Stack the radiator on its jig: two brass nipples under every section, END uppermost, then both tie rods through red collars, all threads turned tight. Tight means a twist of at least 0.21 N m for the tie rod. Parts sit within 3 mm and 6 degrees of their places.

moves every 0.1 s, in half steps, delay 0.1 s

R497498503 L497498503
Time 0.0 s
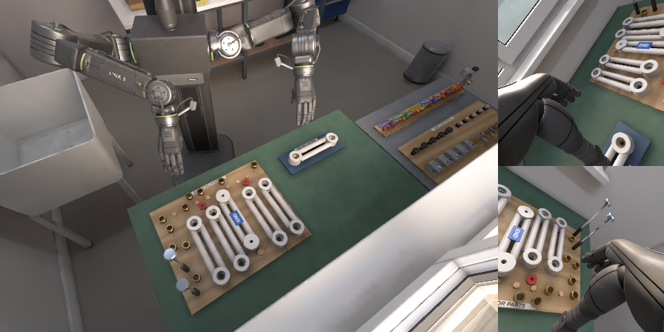C557 R448654359500600500514500401081t513490603i518589604m503590605r489590602l476588586e374589402 L542643401501600500486500599081t513510603i518411604m503410605r489410602l476412586e551609498

hold
Li501500500r500509501l500502501
Lm501500500r500536496l502520506
Li502500500m502500500r502553473l505545497
Lr502543457l506551473
Lr502519463l503531461
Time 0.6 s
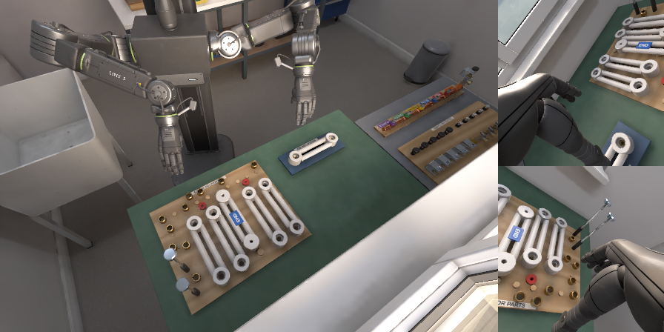C557 R448654359500600500514500401081t513490603i518589604m503590605r489590602l476588586e374589402 L542643401500600501486500599081t513510603i519411604m504410605r489448596l478436591e551609498

Ll501510471
Ll500500487
Lr500500496l501500495
hold
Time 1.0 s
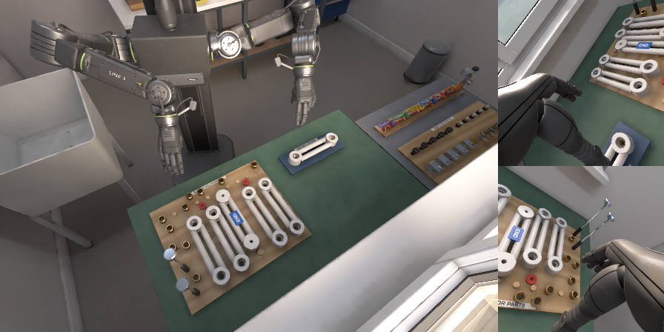C557 R448654359500600500514500401081t513490603i518589604m503590605r489590602l476588586e374589402 L542643401500600501486500599081t513511603i520411604m505410605r491467559l482468553e551609498

Ri501500500r500491501l500498501
Rm501500500r500464495l502480506
Ri502500500m502500500r502447473l505455497
Rr502458456l506449473
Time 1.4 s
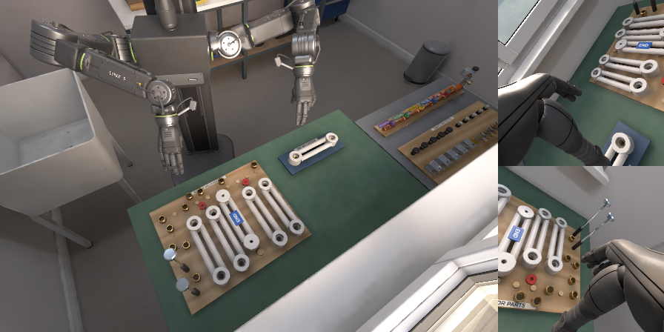C557 R448654359500600500514500401081t513490603i518589604m504590605r489575603l477582589e374589402 L542643401500600501486500599081t513511603i520411604m505410605r491467556l482468550e551609498

Rl503469461
Rl502491469
Rl500500489
Rr500500496l501500496
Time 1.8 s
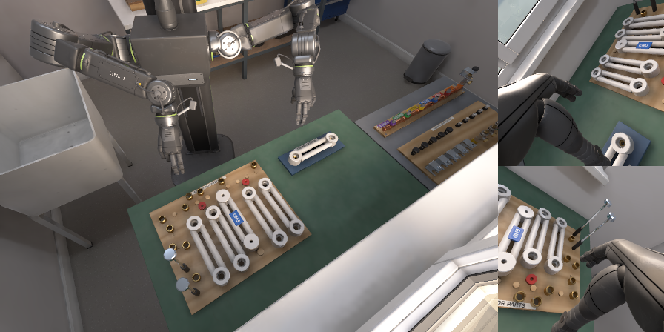C557 R448654359500600500514500401081t513489603i520589604m505590605r491534560l482533555e374589402 L542643401500600501486500599081t513511603i520411604m505410605r491467556l482468550e551609498

R499494501r500500498 L499494501
R499482501r500500498e501484499 L499482501e501484499
R499464501r500500499l500500499e501466499 L499464501e501466499
R496446501e501450499 L497446503e501450499
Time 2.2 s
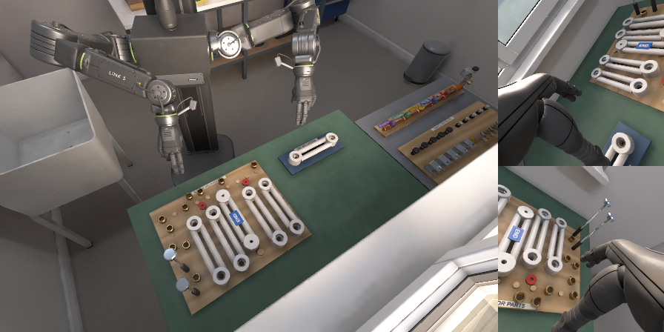C557 R448653359500600500514500401081t513489603i520589604m505590605r491533557l482533551e374588402 L542642401500600501486500599081t513511603i520411604m505410605r491467556l482468550e551608498

R496434501r500500499e500444500 L497432503e501446496
R496434501e500444500 L497432503e501446496
R499438501e501446501 L497438503e501446496
R499446501e503448500 L499446501e500448497
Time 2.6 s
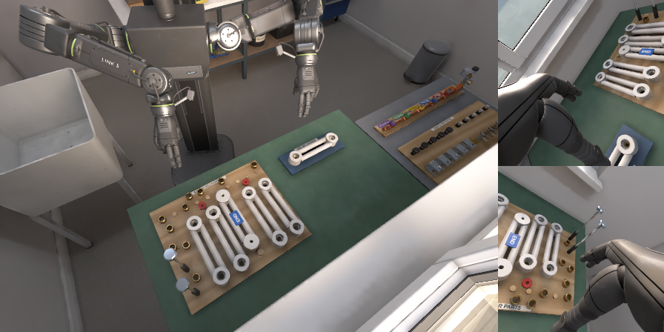C557 R448643359500600500514500401081t513489603i520589604m505590605r491533556l482533550e373579402 L542632401500600501486500599081t513511603i520411604m505410605r491467556l482468550e551599498

R499448501e503450500 L499448501e501450499
R497452503e501452499 L497450503e501450499
R497460503e503454497 L496458501e501452499
R497476503e504468496 L496474501e501464499
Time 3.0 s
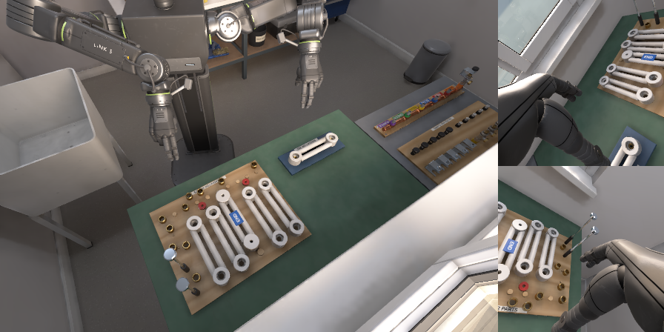C557 R448634359500600500514500401081t513489603i520589604m505590605r491533556l482533550e373570402 L542623401500600501486500599081t513511603i520411604m505410605r491467556l482468550e551590498

hold
hold
hold
hold
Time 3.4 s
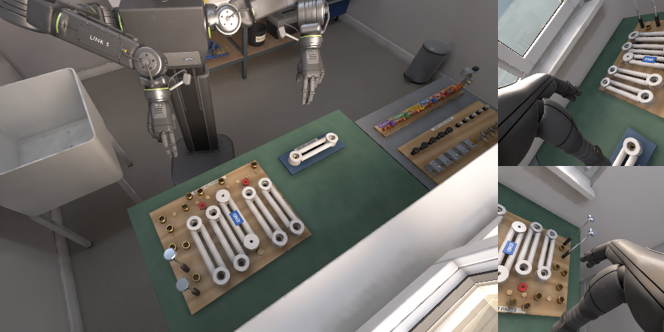C557 R448631359500600500514500401081t513489603i520589604m505590605r491533556l482533550e374566402 L542620401500600501486499599081t513511603i520411604m505410605r491467556l482468550e551586498

hold
B501501503
B505503513
R499498501 B511506529
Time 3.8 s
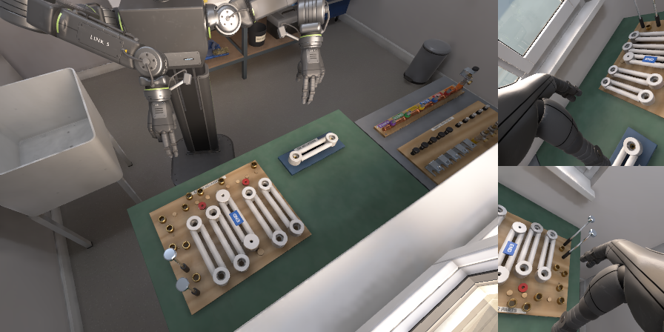C557 R449631359500600500515500401081t513489603i520589604m505590605r491533556l482533550e374566402 L543620402501600500486500599081t513511603i520411604m505410605r491467556l482468550e552586498

B517510545
B522514557
B525516565
B526517570
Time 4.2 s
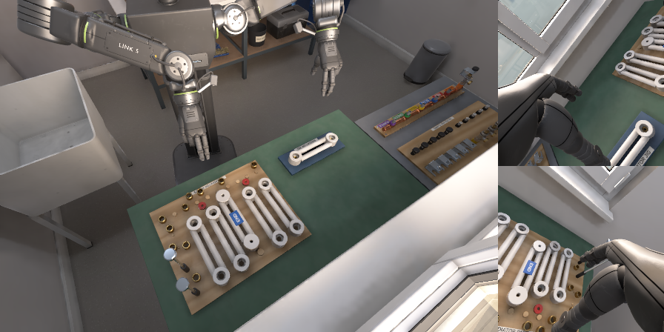C557 R473631356500600500528500404081t513489603i520589604m505590605r491533556l482533550e390566390 L560620412501600501472499596081t513511603i520411604m505410605r491467556l482468550e555586507

L497496506 B526517571
B524517568
B522515560
B518511548
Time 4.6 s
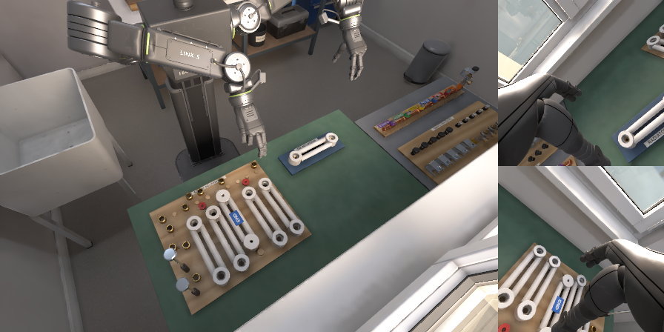C557 R509631360500600500548500412081t513489603i520589604m505590605r491533556l482533550e421566376 L583620432500600501453499588081t513511603i520411604m505410605r491467556l482468550e557585524

B513507533
B506504517
hold
hold
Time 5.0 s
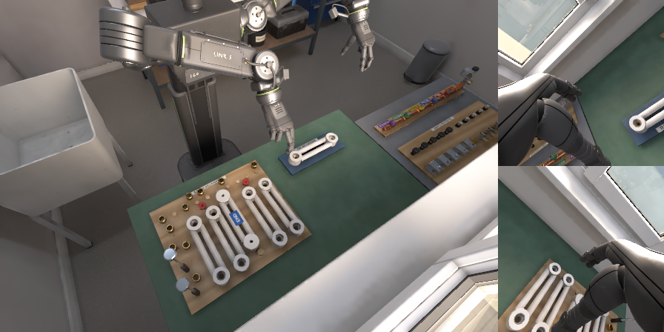C557 R523631363500600500555500416081t513489603i520589604m505590605r491533556l482533550e437566371 L591620441500600501445499584081t513511603i520411604m505410605r491467556l482468550e557585533

hold
hold
hold
hold
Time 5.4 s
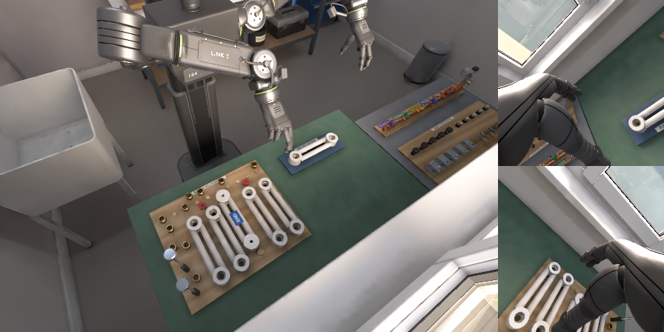C557 R523631363500600500555500416081t513489603i520589604m505590605r491533556l482533550e437566371 L590620441500600501446500584081t513511603i520411604m505410605r491467556l482468550e557586533

hold
hold
L496498501
L499508499499500501500
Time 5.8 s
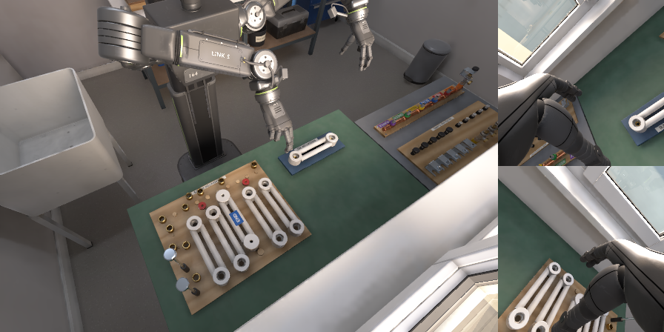C557 R523631363500600500555500416081t513489603i520589604m505590605r491533556l482533550e437566371 L590620441500600501446500584081t513511603i520411604m505410605r491467556l482468550e557585533

L500530494499498504500e514526494
L498560484499498510500e527552490
L491592469496498516500e539578479
L475622448496500518500e549600464
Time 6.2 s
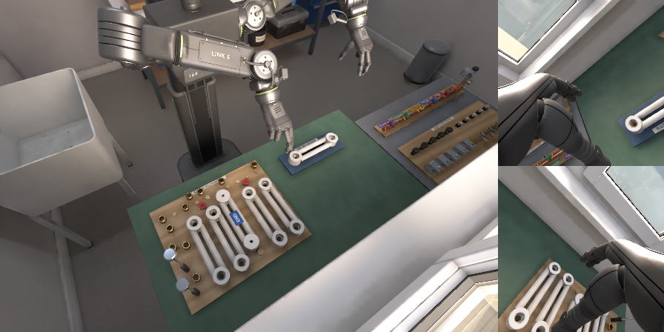C557 R523631363500600500555500416081t513489603i520589604m505590605r491533556l482533550e437566371 L590626440497600500445498583081t513511603i520411604m505410605r491467556l482468550e559589532

L450644422496506521500e557614444
R497500500 L419654394499514518500e559626415
L382654369499522516500e556626387
L345642356499532510500e548612361
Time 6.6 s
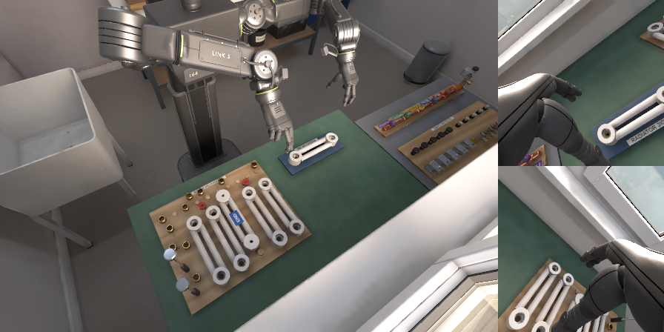C557 R523631363500600500555500416081t513489603i520589604m505590605r491533556l482533550e437566371 L581651426484599499449493586081t513511603i520411604m505410605r491467556l482468550e568607524

L315622352499542501500e538594339
L295598364498548493500e527566326
L290578384496550487500e512542323
L300560410494550483500e501518334
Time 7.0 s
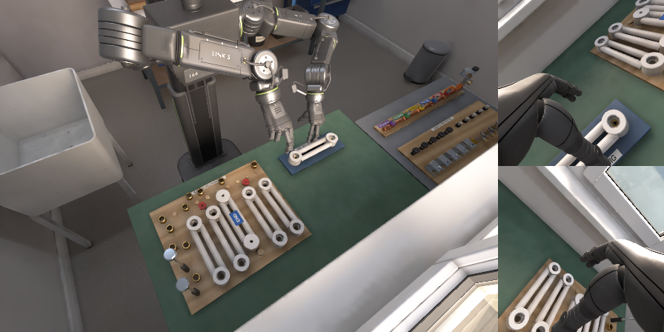C557 R523631363500600500555500416081t513489603i520589604m505590605r491533556l482533550e437566371 L551672401483599503470493595081t513511603i520411604m505410605r491467556l482468550e575624499

L323546438493548479500e490500349
L355536460493542479500e485492374
L391526478493534482500e483488403
L426518490496524487500e486488434
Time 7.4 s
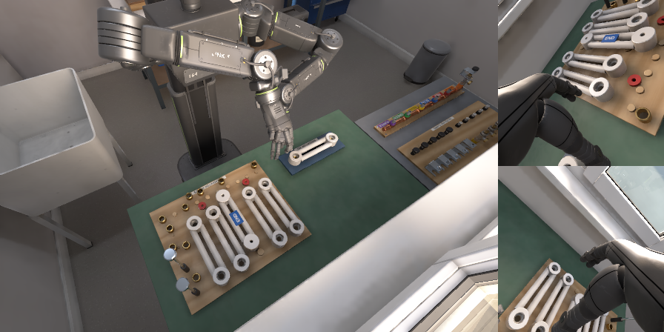C557 R523631363500600500555500416081t513489603i520589604m505590605r491533556l482533550e437566371 L523680390496600502496498600081t513511603i520411604m505410605r491467556l482468550e574626472

L459508496497514494500e491490463
hold
hold
hold
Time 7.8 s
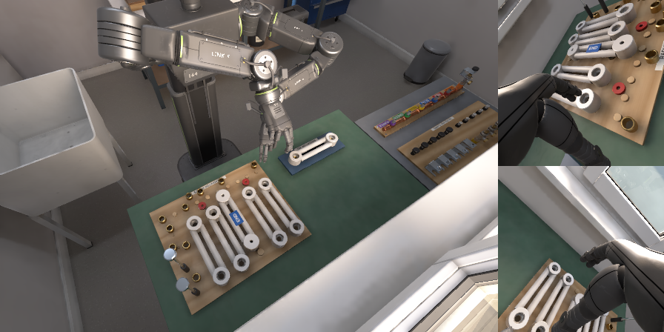C557 R523631363500600500555500416081t513489603i520589604m505590605r491533556l482533550e437565371 L516681389500600500505500600081t513511603i520411604m505410605r491467556l482468550e572625464

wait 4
L496498501
hold
hold
hold
R476512493500494500500t500503501i500494501m500497500 L489502497499502499500t500497501i500506501m500503500
R452528484500488500500t500509501i500488501m500491500 L476504491t500491501i500512501m500509500
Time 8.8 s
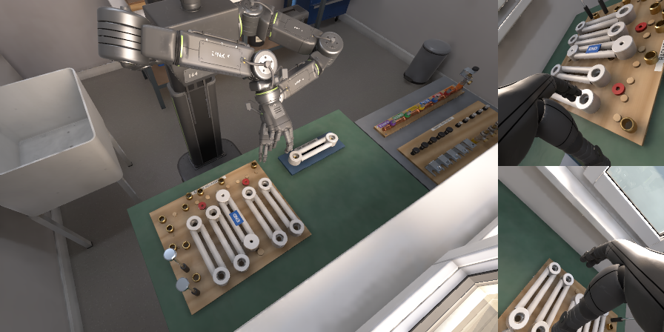C557 R523631363500600500555500416081t513489603i520589604m505590605r491533556l482533550e437565371 L516681389499600500505500600081t513510603i520411604m505411605r491467556l482468550e572625464

R420548473500482500500t500512501i500486501m500488500 L459508480501506499500t500488501i500514501m500512500
R399562464500476500500t500511500m500488500 L443510470501508499500t500489500m500512500
R385570461500474500500t500504500i500496500m500495500e388538458 L433514463500508500500t500496500i500504500m500505500
R382574461500472500500t500505500i500498500m500495500e378556457 L426516462499508499500t500495500i500502500m500505500
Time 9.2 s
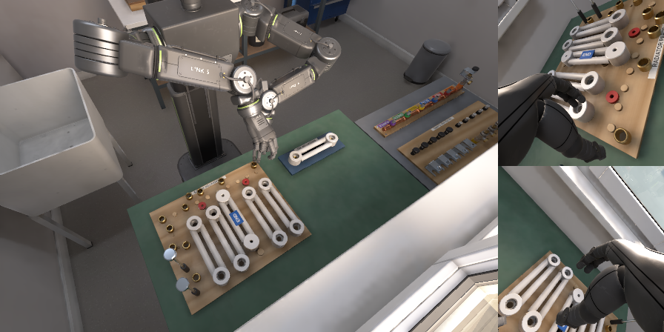C557 R510639358500600500564500423060t513502605i520574606m505576605r491533556l482533550e426568365 L509683386500600501508499600060t513498605i520426606m505424605r491467556l482468550e570627458

R382574464501472501500t500511500i500496500m500495500r500501499l500500499e369576460 L426516462499508499500t500489500i500504500m500505500r500499499l500500499
R383574462501470501500t500502500i500499500m500498500l501500500e362596467 L424516463500510500500t500498500i500501500m500502500l500499500
R383574462500472500500t500509500i500496500m500495500l500500499e361602483 L424516460500510500500t500492500i500504500m500505500r500500499
R385574461500472500500t500497500i500502500m500501500l500500501e361602500 L424516460499510501500t500503500i500499500m500499500
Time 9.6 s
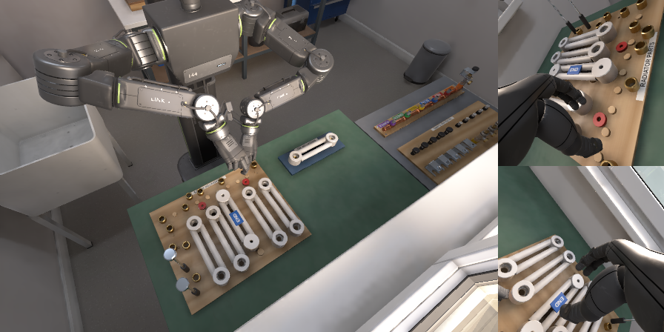C557 R490652351500600500576500435051t513508605i520571606m505572605r491534555l482533550e404580358 L496686379500600501513499599051t513492605i520429606m505428605r491466555l482467550e563630446

R385574461500472500500m500501500e369602515 L424516460497510500500m500499500
R385574461500472500500r500500501e376594531 L426516462497510500500
R383574462500472500500e383578543 L427516463500510500500l500501500
R385574461500472500500e403566548 L427516463500508500500
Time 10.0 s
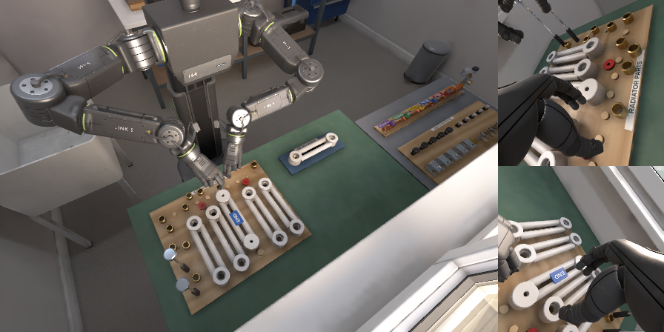C557 R470665344500600500586500448053t513507605i520573606m505572605r491534555l482533551e381597360 L483689372500600500519500598053t513493605i520428606m505428605r492466555l482467550e553633436

R385572461499472501500e416556550 L427516463500508500500
R386574462499472501500l500500499 L426516462497508500500
R385572461499470501500 L426516462497510500500
R385574461499470501500 L427516463499510501500
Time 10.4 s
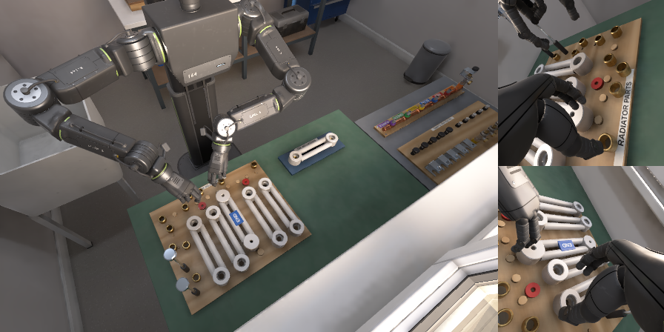C557 R451678337500600501593500463054t513506605i520573606m505572605r492534556l482533550e365608369 L471692365501600500524500597053t513494605i520428606m505428605r492466555l482468550e542636428

R386572460499470501500 L430516463499510501500e430524472
R389570462497472500500 L436512466499508501500e430536483
R405560466499476499500 L447510474497506500500e439540491
R425546474499480499500 L463506484499504499500e453532497
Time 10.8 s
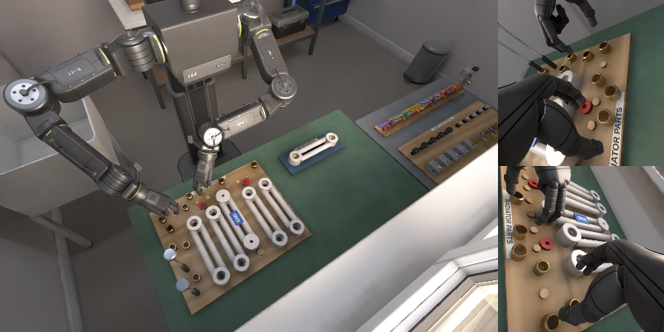C557 R431691330500600501598500479054t513506605i520573606m505572605r492534556l482533550e358612375 L459695358500600500529500596053t513494605i520428606m505428605r492466555l482468550e530639422

R454526487 L480504492
hold
R494502500499498501500
L500498503499500501500
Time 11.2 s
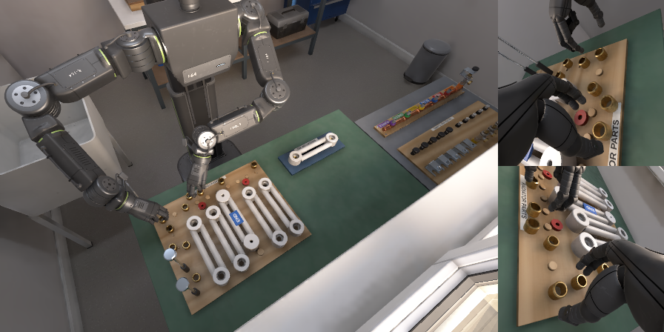C557 R423695328501600500599499486054t513506605i520573606m505572605r492534556l482533550e357613375 L455696356501600500531499595053t513494605i520428606m505428605r492466555l482468550e524643422

hold
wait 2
R501496504
R503496506 L504498504
hold
